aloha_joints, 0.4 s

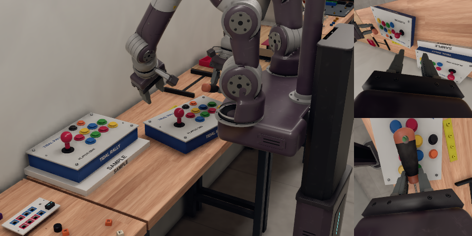R joints 33 12 55 93 41 29 28, 356 -294 130, 13 30 -94, 98 -16 8, 29. L joints 19 2 23 127 56 44 -82, 354 157 284, 20 -53 -82, 32 83 -46, 46. Torso joints 837. Base. Camera -410 1328 893, 45 -77 -44, -87 -50 -1
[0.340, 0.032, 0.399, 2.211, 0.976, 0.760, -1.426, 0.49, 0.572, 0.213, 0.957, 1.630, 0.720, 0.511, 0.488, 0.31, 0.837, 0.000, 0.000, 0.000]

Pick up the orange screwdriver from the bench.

[0.151, 0.048, 0.489, 2.157, 1.365, 0.840, -1.495, 0.49, 0.363, 0.051, 1.060, 1.666, 1.022, 0.602, 0.326, 0.20, 0.837, 0.000, 0.000, 0.000]
